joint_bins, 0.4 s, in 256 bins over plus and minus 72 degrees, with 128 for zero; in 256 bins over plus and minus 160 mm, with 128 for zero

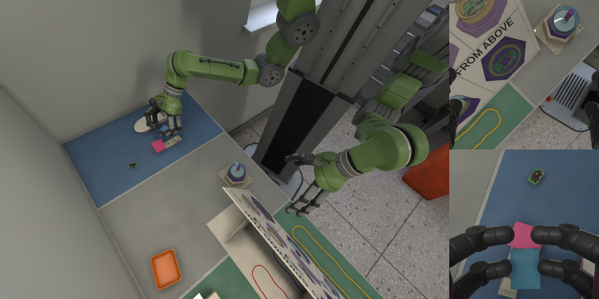R joints 40 -30 34 102 52 -94 78, 435 -360 886, 59 3 -81, 4 -100 -1, 13, tips 18 -15 128, 18 14 127, -18 20 130, -18 -20 130. L joints 1 -41 60 109 139 153 157, 369 112 1007, 19 -36 -91, -87 -50 1, 126, tips 18 74 147, 18 -74 147, -18 -74 147, -18 74 147. Torso joints 765. Base. Camera 701 59 1553, -46 -25 -85, -60 79 9

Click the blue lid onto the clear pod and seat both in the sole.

151 129 126 124 128 132 121 26 128 128 128 128 128 128 128 128 128 128 128 128 128 128 128 128 128 128 128 255 128 128 128 128 128 128 128 128 128 128 128 128 128 128 128 128
